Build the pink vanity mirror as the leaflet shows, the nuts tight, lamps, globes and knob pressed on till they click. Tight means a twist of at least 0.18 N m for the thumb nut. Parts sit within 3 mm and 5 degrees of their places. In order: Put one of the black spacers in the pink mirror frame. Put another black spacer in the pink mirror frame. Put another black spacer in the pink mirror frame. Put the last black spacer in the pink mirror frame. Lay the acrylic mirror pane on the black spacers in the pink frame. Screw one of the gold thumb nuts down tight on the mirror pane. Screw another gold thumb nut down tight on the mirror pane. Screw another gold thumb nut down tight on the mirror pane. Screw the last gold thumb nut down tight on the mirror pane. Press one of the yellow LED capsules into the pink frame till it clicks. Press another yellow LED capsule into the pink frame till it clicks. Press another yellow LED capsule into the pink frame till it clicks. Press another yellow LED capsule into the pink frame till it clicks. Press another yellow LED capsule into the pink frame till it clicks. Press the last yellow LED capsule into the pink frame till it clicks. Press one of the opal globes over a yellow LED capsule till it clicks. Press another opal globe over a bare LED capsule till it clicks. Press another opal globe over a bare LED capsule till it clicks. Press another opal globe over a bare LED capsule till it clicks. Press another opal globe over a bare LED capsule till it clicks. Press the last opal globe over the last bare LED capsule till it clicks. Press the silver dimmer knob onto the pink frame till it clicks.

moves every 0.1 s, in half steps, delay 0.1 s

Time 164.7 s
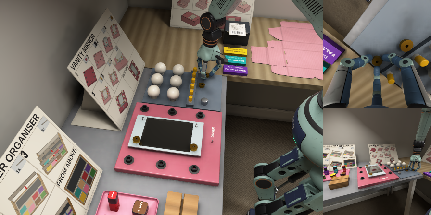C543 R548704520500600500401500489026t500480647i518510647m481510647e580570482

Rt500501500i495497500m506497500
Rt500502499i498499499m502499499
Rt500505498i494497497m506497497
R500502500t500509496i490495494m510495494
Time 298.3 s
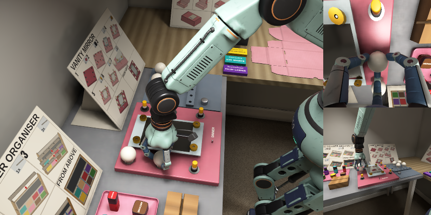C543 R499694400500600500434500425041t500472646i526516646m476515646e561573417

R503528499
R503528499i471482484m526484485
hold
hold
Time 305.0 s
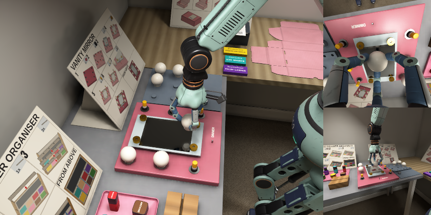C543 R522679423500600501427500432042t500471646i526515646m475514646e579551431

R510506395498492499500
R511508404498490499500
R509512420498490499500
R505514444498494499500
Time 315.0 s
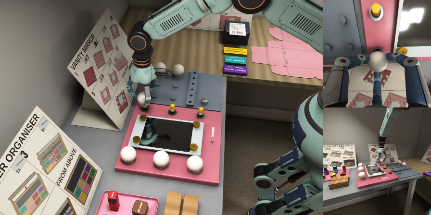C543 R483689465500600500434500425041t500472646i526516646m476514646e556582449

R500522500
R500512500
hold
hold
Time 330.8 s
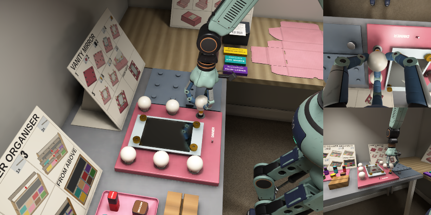C543 R535686455500600500440500420041t500471646i526515646m477514646e582550444

R500532500
R500528500
R500522500
R500514500
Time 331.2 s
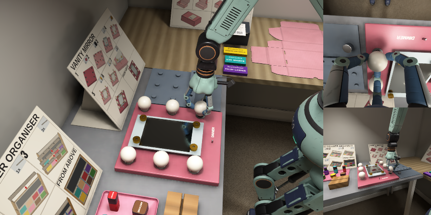C543 R535692456500600500440500420041t500471646i526515646m477514646e577554445

R501514498t500523490i471483484m527484484
hold
hold
R503506499
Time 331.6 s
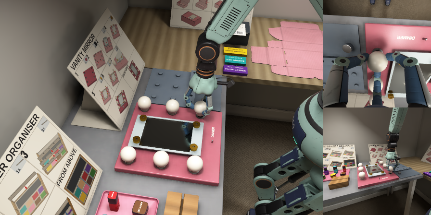C543 R535692456500600500440500420041t500471646i526515646m477514646e577554445

R503500499
R502500501
R502502501
R503508499
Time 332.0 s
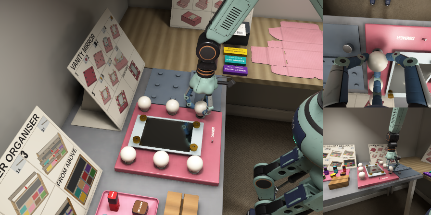C543 R535691456500600500440500420041t500471646i525516646m477514646e578554445

R503514499
R503514499
hold
hold
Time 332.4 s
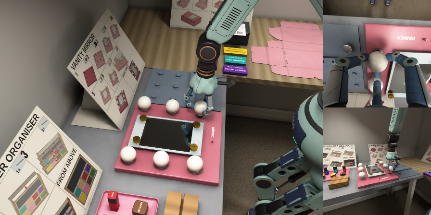C543 R535692456500600500440500420041t500471646i525516645m476514646e577554445

R503506499
R503498499
R504498499
R504502499
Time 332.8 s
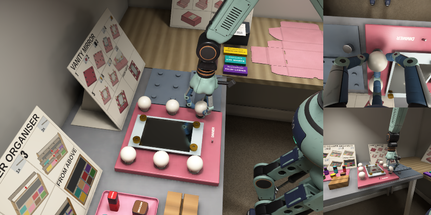C543 R535691455500600500440500420041t500471646i525516646m476514646e578554445

R503508499
R501512498
R500510500
hold
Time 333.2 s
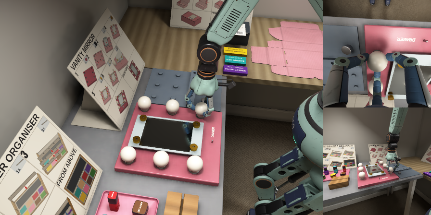C543 R536693455500600500440500420041t500471646i525516646m476514646e577554445

hold
hold
R503506499
R503516499
R503522499
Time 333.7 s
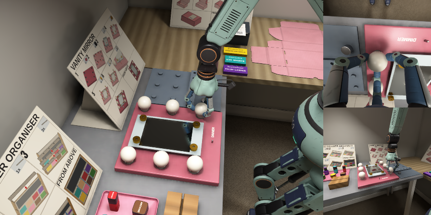C543 R536694455499600500440500420041t500471646i525516646m476514646e576555446

R503528499
R504526499
hold
hold
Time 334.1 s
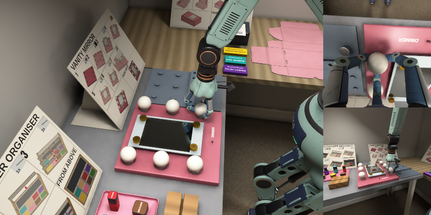C543 R536696455499600500440500420039t500472645i523516645m477513645e575556446

R504504499t500517494i480486491m521488491
R503494499t500506499i493495498m508496498
R503494499t500499500i501500500m499500500
R504492499t500497499i502501499m498501499
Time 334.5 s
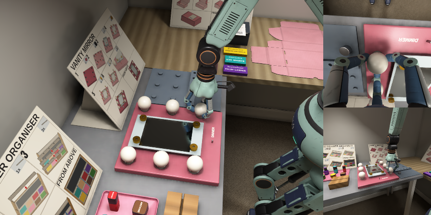C543 R536695455499600500440500420041t500471646i524517645m476514646e575556446

R504480499t500496499i504502499m497502499
R501468503t500494500i506502500m495503500
R502454511t500494501i506501501m494504500
R506446524t500503501i499496501m501499501
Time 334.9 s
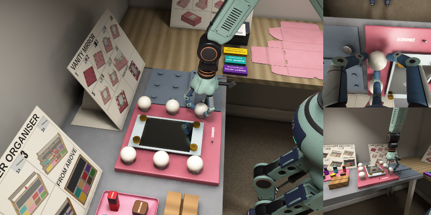C543 R536691456500600500440500420050t500467645i528519645m472516645e578553445

R513454547500494500500t500510501i493494501m507496501
R518476570501488498500t500504499i495496499m507496499
R519504579501482498500t500502500i498499500m502499500
R517530572501476498500t500501500i498499500m502499500
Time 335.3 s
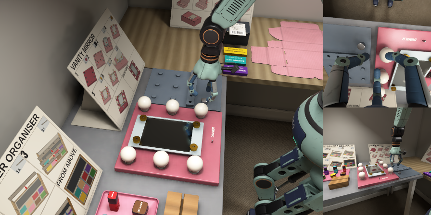C543 R539682465500600500443500418042t500472646i526515646m475515646e585548448

R513546553500474500500t500511497i489494496m511494496
R508554532500474500500t500503501i498499501m503499501
R503544516502480501500t500503499i496498499m504498499
R501530504502486501500t500509497i489493495m512493495
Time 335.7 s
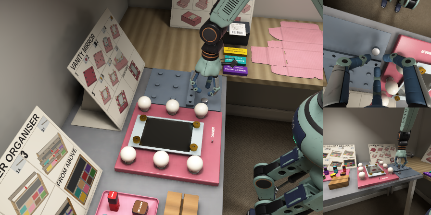C543 R541691477500600499460499408029t500477645i519511644m481511644e581554456

R502514501500492500500t500499501i501501501m498501501
hold
R500500500
Ri504502502
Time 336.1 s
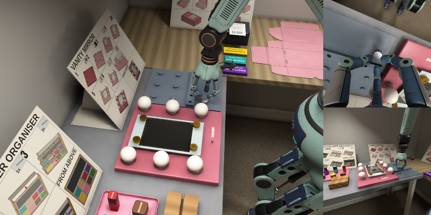C543 R542695478500600500466500406027t500477646i518511645m482510645e578556458

R500504500
R500520500
R500536500
R500536500
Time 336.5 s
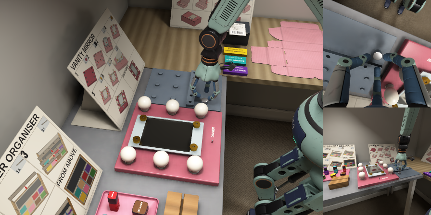C543 R542697478500600500466500406034t500475647i522513647m478513646e577557458

R500526500t500505500i495497500m504498500
R500516500
Rt500505500m504498500
R500502500t500505500i495497500m504497500
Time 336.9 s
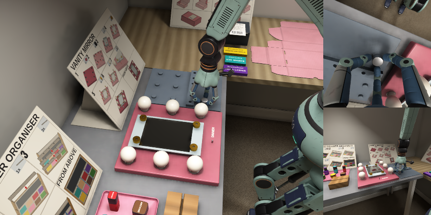C543 R542703478500600500466500406029t500478647i519511647m480512646e574562460

Rt500501500i499500500m504497500
Rt500502499i498499499m501499499
Rt500511495i486492492m513492493
R500498500t500520489i475485484m523487485
R500484500t500520489i475485484m523486485
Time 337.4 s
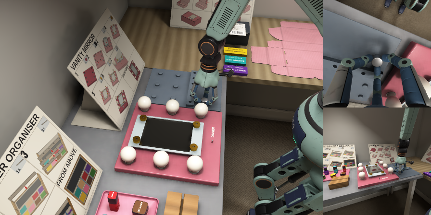C543 R542703478500600500466500406024t500480647i517510647m483510646e574562460

R501464498500498500500m523487486
R501438490500494500500i477486485
R502420477500490500500t500519491
R501422449500484500500t500520490i476484484m524485485
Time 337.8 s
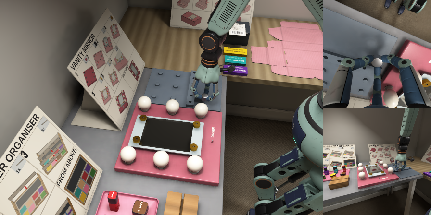C543 R542695477500600500468500405021t500482646i516510646m484510646e578556457

R500434423500480500500t500522488i473483481m527484481
R502454405501478498500t500525486i470481478m529482479
R501472396501476498500t500526485i469481476m530482477
R501490390498476499500
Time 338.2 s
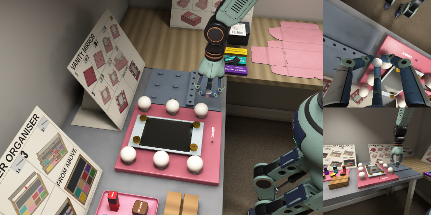C543 R542681462500600500482500402021t500482646i516510646m484510646e588546447

R502504388498476499500
R501520390498476499500
R502532394498476499500
R500546415497478501500
